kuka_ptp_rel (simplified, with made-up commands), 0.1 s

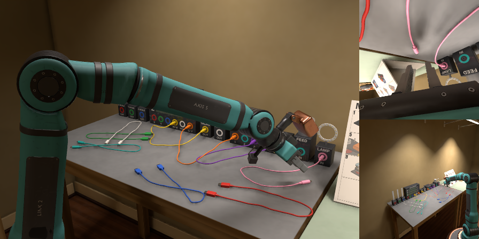R joints 14 6 107 -9 22 12, 822 -205 69, 67 -23 -71, 32 95 0, 28. Camera 23 -783 561, 50 80 -34, 84 -54 -3

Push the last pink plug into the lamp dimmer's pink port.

PTP_REL {A1 0.04, A2 0.75, A3 0.23, A4 -0.97, A5 -0.95, A6 1.12}
